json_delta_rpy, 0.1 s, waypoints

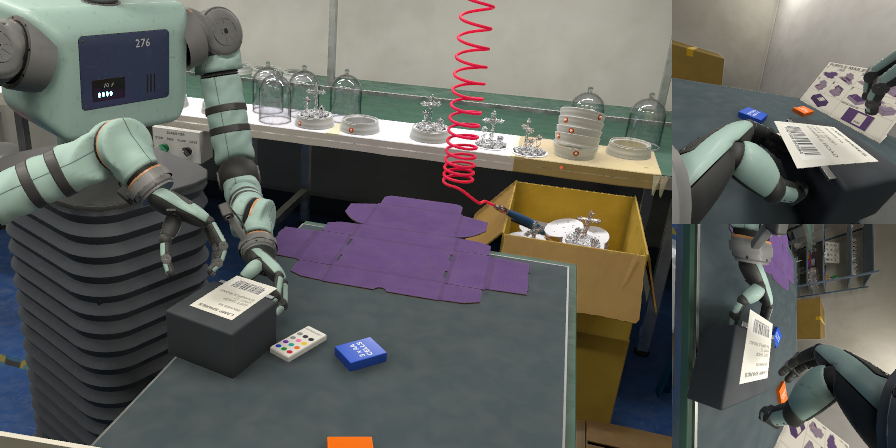R 499 -178 964, 43 -37 -82, 64 77 0, 44, tips 13 11 105, 18 68 105, 3 67 105. L 510 -82 866, 21 -86 -46, -97 -24 0, 45, tips 13 -11 104, 18 -68 105, 4 -68 105. Base. Camera 1223 -722 1416, -59 70 -39, 75 66 4

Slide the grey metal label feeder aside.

{"right": {"position": {"x": 0.5, "y": -2.2, "z": -1.1}, "rotation": {"roll": 0.4, "pitch": 0.2, "yaw": 0.1}, "grip": 0.56, "thumb": {"thumb_x": -0.3, "thumb_y": 0.0, "thumb_z": 0.0}, "index": {"index_x": 0.6, "index_y": -0.1, "index_z": 0.0}, "middle": {"middle_x": 0.0, "middle_y": -0.2, "middle_z": -0.5}}, "left": {"position": {"x": 0.6, "y": -18.9, "z": -2.4}, "rotation": {"roll": 0.0, "pitch": 0.1, "yaw": 0.2}, "grip": 0.60, "thumb": {"thumb_x": 7.4, "thumb_y": 3.8, "thumb_z": 0.1}, "index": {"index_x": 1.4, "index_y": -1.2, "index_z": 1.4}, "middle": {"middle_x": 0.0, "middle_y": 0.3, "middle_z": 0.2}}, "base": {"forward": 0.0, "left": 0.1, "turn_left": 0.0}}
